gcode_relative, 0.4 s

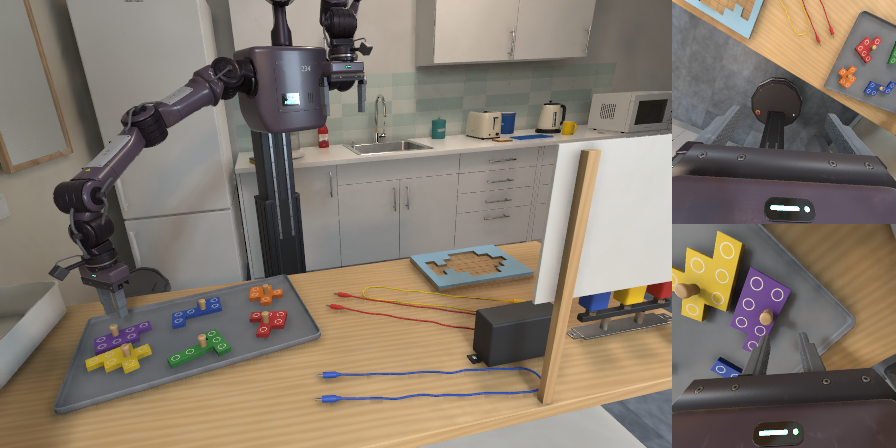R 338 -679 61, 0 0 -100, -87 -50 0, 36. L 436 -41 477, 0 0 -100, 0 -100 0, 110. Base. Camera 1282 -687 538, -77 54 -35, 59 81 -5

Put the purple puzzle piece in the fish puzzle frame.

T1 G91 G1 X10.1 Y-3.3 Z-7.2 A0.6 B0.4 C0.1 S36.1
T2 G91 G1 X-0.7 Y0.2 Z0.3
